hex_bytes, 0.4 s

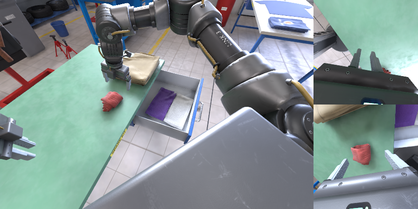R -200 432 445, -18 98 7, 93 19 -33, 108. L -376 364 97, 0 100 0, -50 0 87, 28. Base. Head -30 54. Camera 1364, 0 81 59, 100 0 0

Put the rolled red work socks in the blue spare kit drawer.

79E6D38588277F2842045800800800800800800BF1800800800800800
